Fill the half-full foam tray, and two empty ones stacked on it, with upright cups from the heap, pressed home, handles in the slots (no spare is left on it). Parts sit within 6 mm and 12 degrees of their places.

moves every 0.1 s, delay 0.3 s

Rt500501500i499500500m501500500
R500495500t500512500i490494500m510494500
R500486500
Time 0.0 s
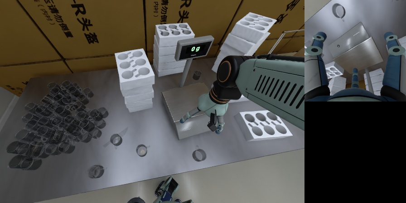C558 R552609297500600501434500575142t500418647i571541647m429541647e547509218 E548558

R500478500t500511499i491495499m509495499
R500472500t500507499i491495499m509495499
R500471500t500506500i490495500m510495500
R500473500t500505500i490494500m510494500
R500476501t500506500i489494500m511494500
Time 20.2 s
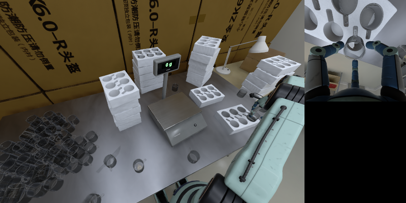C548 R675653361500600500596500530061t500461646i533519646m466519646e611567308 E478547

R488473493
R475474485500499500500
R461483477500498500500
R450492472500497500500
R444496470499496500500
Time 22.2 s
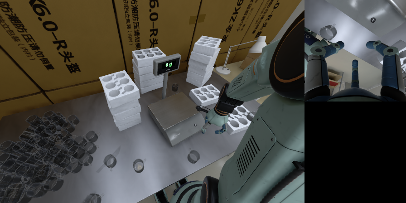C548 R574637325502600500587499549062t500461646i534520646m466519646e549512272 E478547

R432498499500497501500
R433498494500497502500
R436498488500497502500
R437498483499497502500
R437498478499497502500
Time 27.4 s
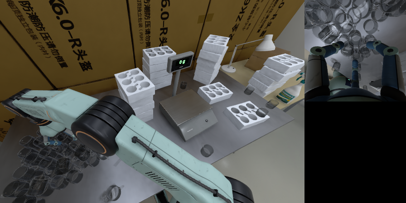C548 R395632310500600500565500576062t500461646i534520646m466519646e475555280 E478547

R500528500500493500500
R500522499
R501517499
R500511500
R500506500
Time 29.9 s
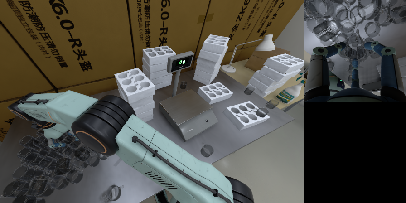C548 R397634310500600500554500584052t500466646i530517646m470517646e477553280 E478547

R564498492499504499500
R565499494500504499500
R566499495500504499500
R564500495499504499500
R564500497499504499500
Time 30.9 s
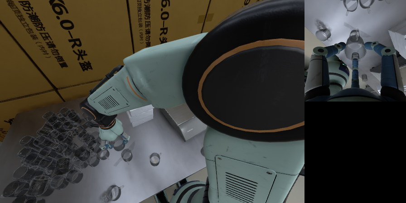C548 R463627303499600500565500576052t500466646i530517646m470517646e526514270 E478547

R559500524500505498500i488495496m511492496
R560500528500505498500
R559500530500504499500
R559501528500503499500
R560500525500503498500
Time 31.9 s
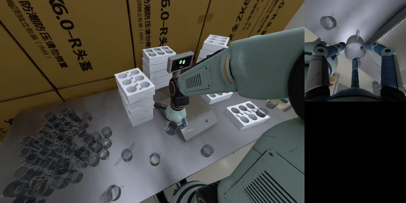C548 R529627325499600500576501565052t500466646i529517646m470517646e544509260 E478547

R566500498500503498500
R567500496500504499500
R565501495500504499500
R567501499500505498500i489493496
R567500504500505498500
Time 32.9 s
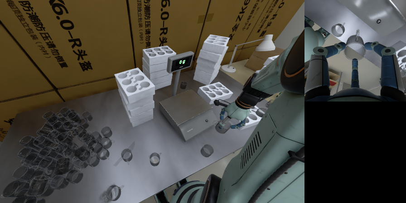C548 R599628327499600500585501553052t500465646i529517646m470517646e556513275 E478547

R561502528500504499500
R561502529500504499500
R560501530500504499500
R557501530501503499500
R552502528501503499500
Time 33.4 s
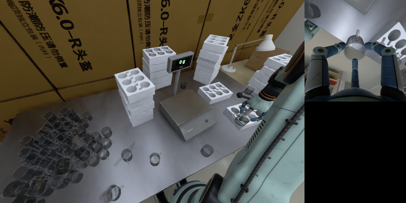C548 R632628340499600500589501546052t500465646i529517646m470517646e577523290 E478547

R545502525501503499500m512494496
R539502522501503499500
R531501518
R524501515500502499500
R516501510
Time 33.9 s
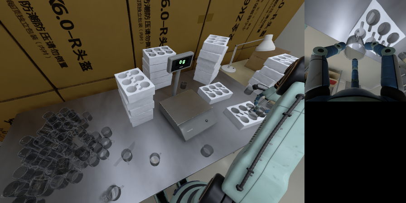C548 R661628355499600500591501541052t500465646i529517646m470517646e598543301 E478547

R507501505
hold
hold
B500499500
B500495500
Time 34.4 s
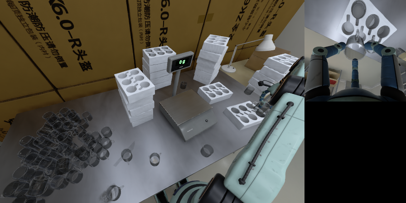C548 R672628362500600500593501538052t500465646i529517646m470517646e607558305 E478547

B499488501
B499482501
B499482501
B500488500
hold
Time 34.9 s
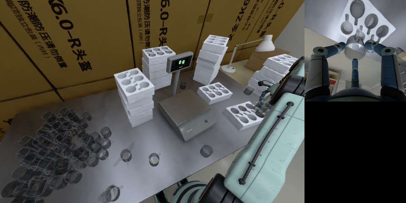C548 R672628362500600500593500538052t500465646i529517646m470517646e608558305 E478547

hold
hold
hold
hold
hold
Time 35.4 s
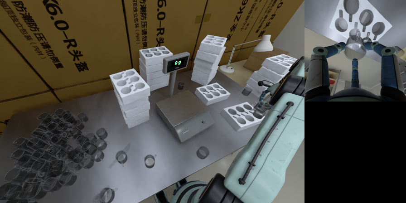C548 R672628362500600500593500538052t500465646i529517646m470517646e607558305 E478547

hold
R500509500
R501519501500499500500
R500527501500498500500
R500531501500497500500
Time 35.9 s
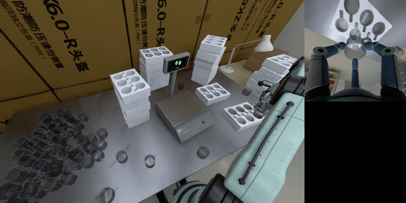C548 R672628362500600500593500538052t500465646i529517646m470517646e607558305 E478547

R500531500
R500529500
R500524500
R499520500
R499514500
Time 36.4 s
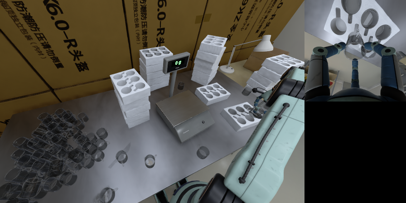C548 R672643362500600500591500541052t500465646i529517646m470517646e608562307 E478547

R500509500
hold
hold
hold
R500501500t500507498i492495498m509495498
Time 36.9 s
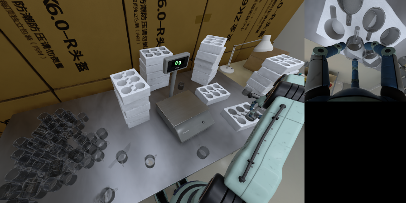C548 R672652362500600500591500541052t500465646i529517646m470517646e609565308 E478547

Rt500503499i497498499m503498499
Rt500499500i501501500m499501500
Rt500497500i503502500m497502500
Rt500497500
hold
Ri502501500
R500499500t500499500
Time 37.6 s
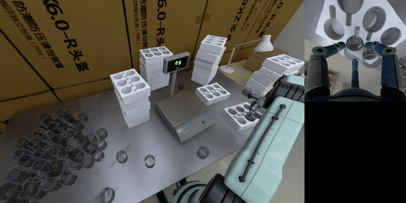C548 R672653362500600500591500541057t500463646i531518646m468518646e609565308 E478547

Rm499501500
R501498500
R501496500i501500500
R500488500
R498478499500499500500
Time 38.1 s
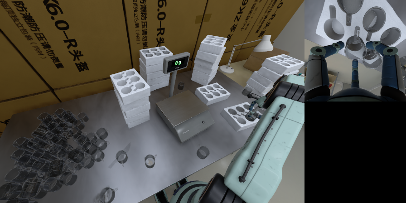C548 R672653362500600500591500541061t500461646i533519646m466519646e609565308 E478547

R489473494
R478474487500498500500
R463482479500497500500
R451491473500496500500
R444495470500495501500
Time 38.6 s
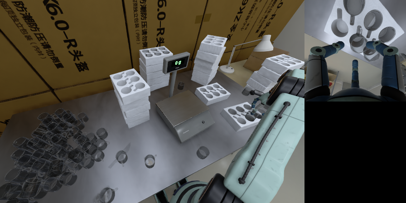C548 R669643360500600500591500542062t500461646i534519646m466520646e607559307 E478547

R442496471499495501500
R442497472499495501500
R441498472499495501500
R441498473499495501500
R440497475499495501500
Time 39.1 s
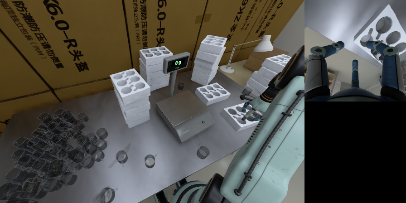C548 R642639345500600501587499549062t500461646i534519646m466520646e588534298 E478547

R440497477499495501500
R439498479500495501500
R438498482500495501500
R438498487499495501500
R436498492499495501500
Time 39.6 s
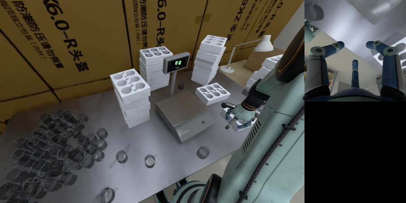C548 R609638331501600500582499557062t500461646i534519646m466520646e567519286 E478547

R436498497500495501500
R436498502500494501500
R436498505499495501500
R437498505499495501500
R435498503500495502500
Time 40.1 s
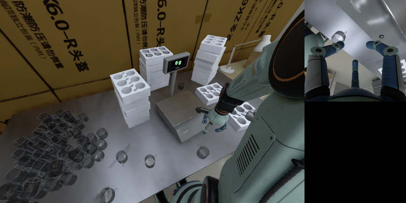C548 R574637326501600501576499565062t500461646i534519646m466520646e550512273 E478547

R435498499500496502500
R435497495500496501500
R436498490500495501500
R436498486500495502500
R438498482500496502500
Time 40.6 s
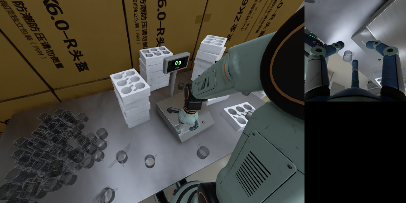C548 R540636326501600500570499571062t500461646i534519646m466520646e543511267 E478547

R439498479500496502500
R438498477499495501500
R439498479499495501500
R438498482499495502500
R435498485499494502500
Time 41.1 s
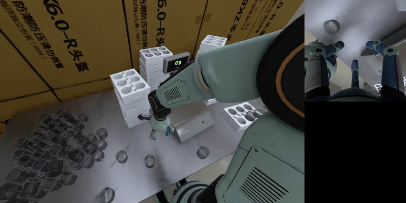C548 R506635316501600501564499577062t500461646i534519646m466520646e540510266 E478547

R434499492500494501500
R433499496500495501500
R432499500499495501500
R433499503499495501500
R433499505500495501500
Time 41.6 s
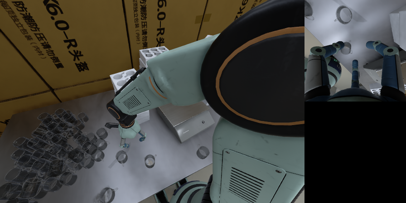C548 R472634308501600501555499583062t500461646i534519646m466520646e528514271 E478547

R433499506500495502500
R435499507500495501500
R437499508500496501500
R440499508500496501500
R445499508500496501500
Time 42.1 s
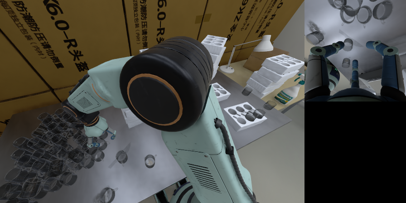C548 R437633310501600500547500588062t500461646i534519646m466520646e506525278 E478547

R454500508501497501500
R461500508501497501500
R470500506500497501500
R477500505
R487500503
